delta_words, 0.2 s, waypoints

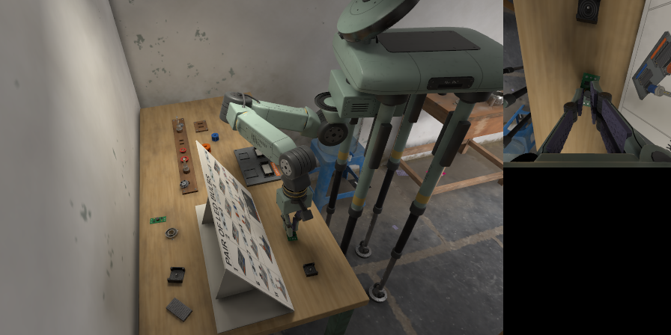R 96 733 580, 0 100 0, -94 0 -34, 11. Base. Camera 1657, -2 65 76, 100 3 0

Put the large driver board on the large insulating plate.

R left 11 up 20 away 50 ccw 2 close 3 B500500500
